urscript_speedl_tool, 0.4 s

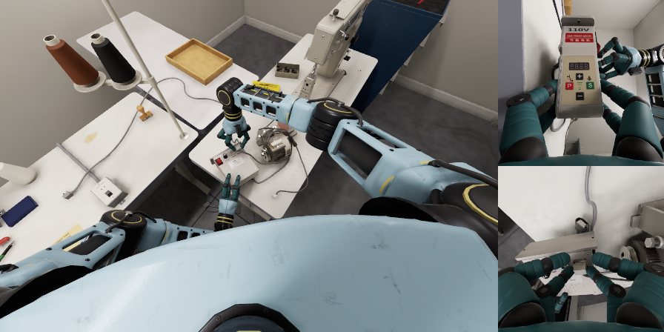R -49 598 383, 2 98 -19, 93 5 38, 24, tips 19 -20 109, 19 20 109, -19 15 133, -19 -18 134. L -59 647 243, 17 -6 98, 2 -100 -6, 49, tips 19 30 131, 19 -35 131, -19 -35 131, -19 30 131. Base. Head -12 65. Camera 715, 0 90 43, 100 0 0

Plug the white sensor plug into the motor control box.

speedl(in_tool([0.000, 0.000, 0.000, 0.00, 0.00, 0.00]), a=5) # right
rq_move(201) # right
set_thumb([0.000, 0.000, 0.000]) # right
set_index([0.000, 0.000, 0.000]) # right
set_middle([0.000, 0.000, 0.000]) # right
set_ring([0.000, 0.000, 0.000]) # right
speedl(in_tool([0.000, 0.000, 0.000, 0.00, 0.00, 0.00]), a=5) # left
rq_move(178) # left
set_thumb([0.000, 0.000, 0.000]) # left
set_index([0.000, 0.000, 0.000]) # left
set_middle([0.000, 0.000, 0.000]) # left
set_ring([0.000, 0.000, 0.000]) # left
set_base([0.000, 0.000, 0.000])
set_head([0.00, 0.00])
